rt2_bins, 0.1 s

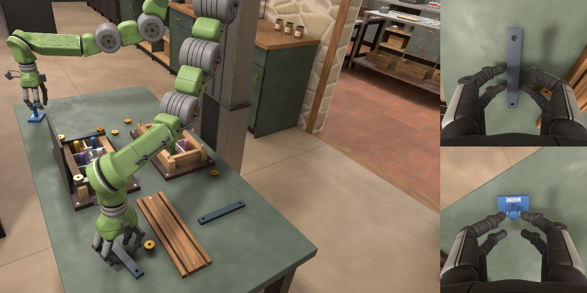R 563 -350 67, -1 0 -100, -44 -90 0, 25, tips 19 -21 146, 18 20 146, -18 21 146, -18 -21 146. L 515 480 21, -1 0 -100, -98 -22 1, 31, tips 19 24 146, 18 -23 146, -18 -23 146, -18 23 146. Base. Camera 643 1010 697, -51 -66 -55, -82 56 9

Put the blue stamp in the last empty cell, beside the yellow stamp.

0 128 128 127 128 128 129 215 128 126 130 128 131 130 128 132 130 128 124 130 128 128 127 128 128 128 210 128 128 128 128 128 128 128 128 128 128 128 128 128 128 128
